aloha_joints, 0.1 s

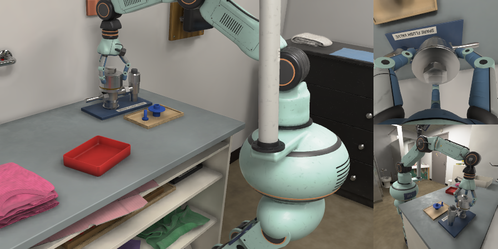R joints -10 46 57 -2 69 -37, 622 116 137, -1 0 -100, 68 74 0, 83, tips 0 -51 147, 44 24 147, -42 24 146. Torso joints 268. Base. Camera -522 1158 607, 55 -74 -39, -79 -61 7
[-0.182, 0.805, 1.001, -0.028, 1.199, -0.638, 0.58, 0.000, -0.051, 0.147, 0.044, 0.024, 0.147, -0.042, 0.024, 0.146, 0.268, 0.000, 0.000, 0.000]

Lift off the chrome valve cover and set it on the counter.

[-0.181, 0.804, 0.997, -0.020, 1.204, -1.120, 0.48, 0.000, -0.035, 0.145, 0.023, 0.013, 0.143, -0.022, 0.014, 0.142, 0.268, 0.000, 0.000, 0.000]
